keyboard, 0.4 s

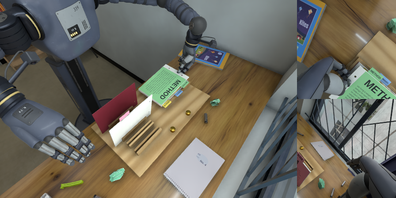R -198 365 166, 16 98 -8, 89 -18 -42, 96, tips 15 -12 123, 21 106 124, 4 106 125, -13 107 122, -28 104 102. L 142 554 614, -62 65 -44, -51 -76 -41, 0, tips 15 -43 122, 23 -56 126, 7 -55 126, -10 -43 56, -22 -41 51. Camera 630, -2 78 62, 100 3 0

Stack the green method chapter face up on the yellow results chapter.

L> f11 w2 k1 thumb 0 1 2
